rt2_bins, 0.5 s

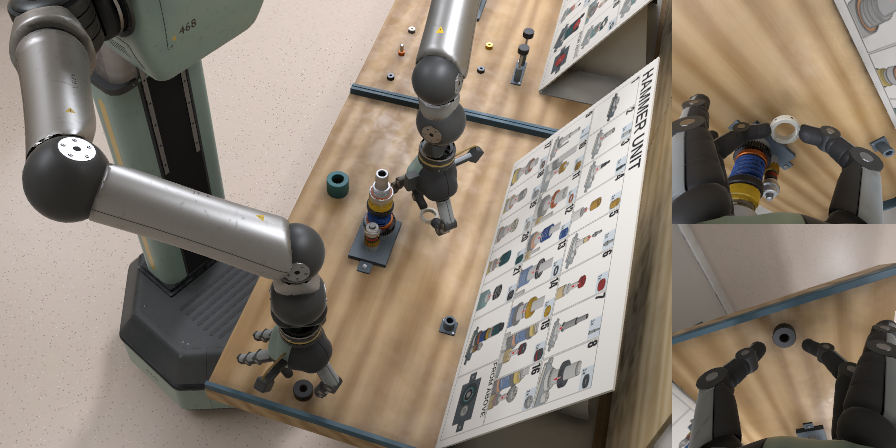R 586 -274 843, -1 0 -100, -98 -18 1, 42, tips 0 -31 145, 23 98 133, 0 29 147, -23 100 131. L 535 102 856, 1 0 -100, 93 -37 1, 28, tips 0 25 129, 23 -87 141, 0 -20 130, -23 -86 141. Camera 1014 -663 1945, -42 46 -78, 74 67 0

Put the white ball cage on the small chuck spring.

0 128 128 128 128 128 128 171 128 128 128 128 128 128 128 128 128 128 128 128 97 121 197 128 129 194 229 128 128 128 128 131 130 128 128 128 128 133 130
